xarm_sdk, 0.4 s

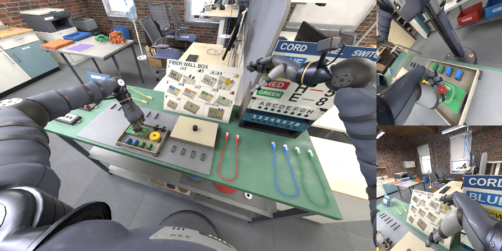R 587 -114 333, 12 75 -65, 95 11 30, 96, tips 15 -12 123, 21 106 124, 4 106 125, -13 107 122, -28 104 102. L 479 369 55, 0 0 -100, 65 76 0, 14, tips 17 -31 124, 25 -63 125, 3 -59 124, -10 -40 61, -21 -40 56. Base. Camera 126 17 561, 64 14 -76, 21 -98 0
right.set_servo_cartesian([586.5, -114.2, 332.9, 155.7, -44.1, 114.1])
right.set_gripper_position(850)
right.move_thumb(14.9, -12.0, 123.1)
right.move_index(21.1, 105.6, 124.2)
right.move_middle(3.9, 106.3, 125.3)
right.move_ring(-12.5, 106.7, 121.6)
right.move_little(-28.1, 104.4, 102.2)
left.set_servo_cartesian([478.7, 368.5, 55.0, -179.9, 0.2, 139.5])
left.set_gripper_position(127)
left.move_thumb(16.6, -31.4, 123.9)
left.move_index(25.3, -62.6, 124.9)
left.move_middle(3.4, -58.9, 124.0)
left.move_ring(-9.5, -40.4, 61.2)
left.move_little(-20.8, -40.0, 55.6)
base.move(0.0, 0.0, 0.0)

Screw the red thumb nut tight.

right.set_servo_cartesian([586.4, -114.3, 332.9, 155.7, -44.1, 114.1])
left.set_servo_cartesian([478.4, 367.7, 54.6, -180.0, 0.0, 118.8])
left.set_gripper_position(0)
left.move_thumb(19.9, -72.4, 101.8)
left.move_index(20.3, -40.9, 116.0)
left.move_middle(5.1, -42.4, 114.8)
left.move_ring(-10.0, -40.9, 57.5)
left.move_little(-21.0, -40.9, 52.5)
